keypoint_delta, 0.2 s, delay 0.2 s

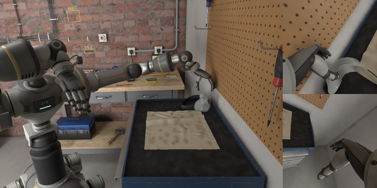R -216 268 619, 0 100 0, 67 0 -74, 81, tips 13 -10 103, 18 89 104, 3 90 105, -11 90 102, -24 88 86. L 326 390 1048, 9 100 -3, -89 10 45, 60, tips 13 -4 104, 18 -76 105, 3 -77 105, -12 -76 102, -23 -75 92. Camera 508, -2 36 93, 100 5 0

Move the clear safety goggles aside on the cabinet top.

R498499500501500501501499501 L490521490513501494497496485t500499500i500501500m500503501r500502500l500498499
